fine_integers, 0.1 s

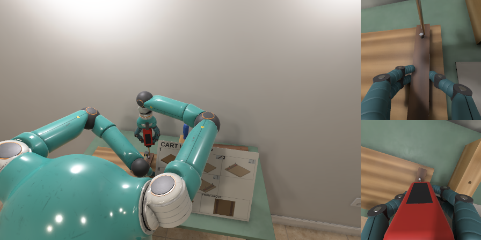R 478 -10 172, 3 1 -100, 41 -91 0, 35, tips 0 -26 145, 12 26 146, -12 26 146. L 388 -14 39, 55 21 -81, 8 -98 -19, 28, tips 0 23 145, 12 -20 146, -12 -24 147. Base. Camera -265 -321 886, 79 16 -60, 23 -97 3
47817,-993,17215,-30664,-6582,-549,3523,0,-2601,14504,1152,2626,14587,-1151,2638,14600,38758,-1379,3914,-28016,-302,-8588,2807,0,2323,14514,1151,-1998,14628,-1152,-2389,14673,0,0,0

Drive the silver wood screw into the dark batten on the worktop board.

47617,-590,17615,-30630,-6576,-538,2029,0,770,12925,1152,-215,13566,-1152,-191,13575,38738,-1362,3508,-28025,-254,-8479,1303,0,1000,14181,1151,-263,13960,-1151,-1168,14294,-6,-4,-1
